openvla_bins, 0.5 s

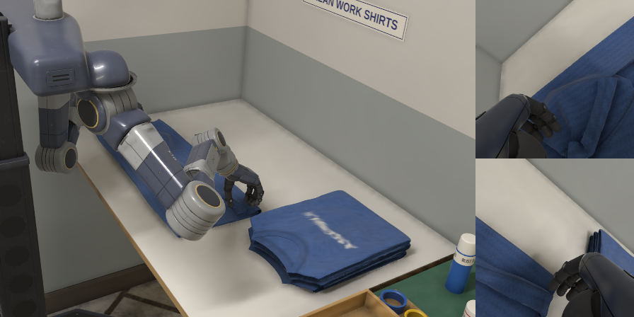R 5 116 1560, -6 88 48, 84 -21 49, 37, tips 15 21 124, 21 73 126, 4 73 125, -12 73 122, -28 75 109. L -353 -96 1886, -7 87 48, -84 20 -50, 37, tips 15 -21 124, 21 -73 125, 4 -73 125, -13 -73 122, -27 -75 109. Base. Camera 1692, 7 -88 -47

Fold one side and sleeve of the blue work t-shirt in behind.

143 111 114 128 128 128 99 128 128 128 128 128 128 128 128 128 128 128 128 128 128 128 136 102 133 128 128 128 97 128 128 128 128 128 128 128 128 128 128 128 128 128 128 128 128 128 128
